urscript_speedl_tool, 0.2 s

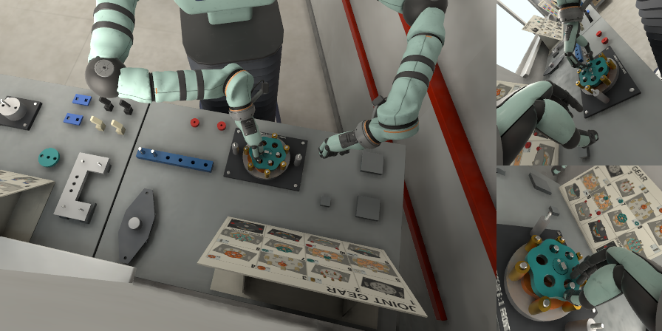R -7 863 386, 2 100 -4, 30 -5 -95, 18, tips 13 24 104, 20 55 106, 5 55 105. L 193 805 341, 0 100 0, 99 0 14, 22, tips 13 -15 104, 13 -63 105, 5 -37 63. Base. Camera 924, -3 93 36, 100 3 0

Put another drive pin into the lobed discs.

speedl(in_tool([-0.005, 0.001, -0.042, 0.00, 0.00, 0.00]), a=5) # right
rq_move(197) # right
set_thumb([0.000, 0.000, 0.000]) # right
set_index([0.000, 0.000, 0.000]) # right
set_middle([0.000, 0.000, 0.000]) # right
speedl(in_tool([0.000, 0.000, 0.000, 0.00, 0.00, 0.00]), a=5) # left
rq_move(185) # left
set_thumb([0.000, 0.000, 0.000]) # left
set_index([0.000, 0.000, 0.000]) # left
set_middle([0.000, 0.000, 0.000]) # left
set_base([0.000, 0.000, 0.00])
